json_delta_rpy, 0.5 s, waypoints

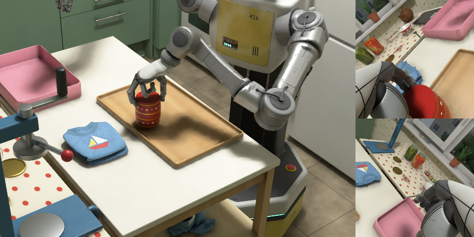R 494 -443 315, 0 0 -100, 100 0 0, 104, tips 9 -10 133, 25 112 135, 7 113 135, -11 113 131. L 579 -96 104, 0 0 -100, -76 65 0, 71, tips 12 -7 134, 26 -96 136, 6 -94 135, -11 -46 60. Camera 1885 823 1127, -70 -43 -57, -54 84 3

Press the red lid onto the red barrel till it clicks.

{"right": {"position": {"x": -0.2, "y": 0.1, "z": 0.0}, "rotation": {"roll": -0.1, "pitch": -0.1, "yaw": 0.0}}, "left": {"position": {"x": -0.4, "y": -0.3, "z": -6.3}, "grip": 0.55, "thumb": {"thumb_x": 2.0, "thumb_y": -31.8, "thumb_z": -4.0}, "index": {"index_x": -1.1, "index_y": 15.1, "index_z": -0.1}, "middle": {"middle_x": -0.1, "middle_y": 16.0, "middle_z": -2.0}, "ring": {"ring_x": 0.0, "ring_y": 0.4, "ring_z": 0.1}}}
